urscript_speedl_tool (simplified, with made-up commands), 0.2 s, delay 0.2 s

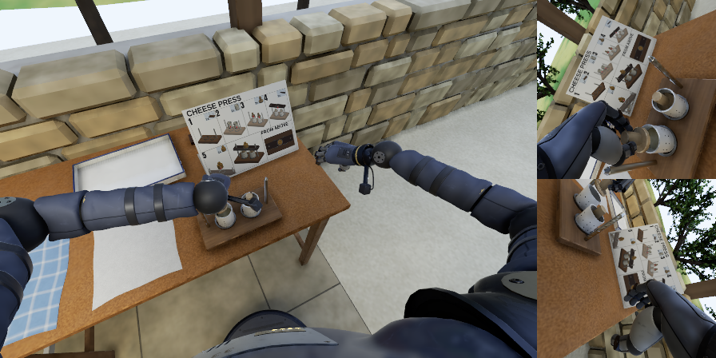R 216 610 505, 4 91 42, -93 -11 34, 62, tips 15 8 124, 21 85 125, 4 85 125, -13 85 122, -27 88 109. L -150 589 351, -27 96 2, -8 0 -100, 17, tips 15 -31 124, 21 -62 125, 4 -63 125, -12 -56 122, -28 -58 109. Base. Camera 753, 0 81 59, 100 0 0

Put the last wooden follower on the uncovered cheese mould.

right: speedl(in_tool([-0.002, -0.001, 0.001, 0.00, 0.00, 0.00]), a=5)
right: rq_move(91)
right: set_thumb([0.000, 0.000, 0.000])
right: set_index([0.000, 0.000, 0.000])
right: set_middle([0.000, 0.000, 0.000])
right: set_ring([0.000, 0.000, 0.000])
right: set_little([0.000, 0.000, 0.000])
left: speedl(in_tool([0.000, 0.000, 0.003, 0.00, 0.00, 0.00]), a=5)
left: rq_move(249)
left: set_thumb([0.000, 0.000, 0.000])
left: set_index([0.000, 0.000, 0.000])
left: set_middle([0.000, 0.000, 0.000])
left: set_ring([0.000, 0.000, 0.000])
left: set_little([0.000, 0.000, 0.000])
set_base([0.000, 0.000, 0.00])
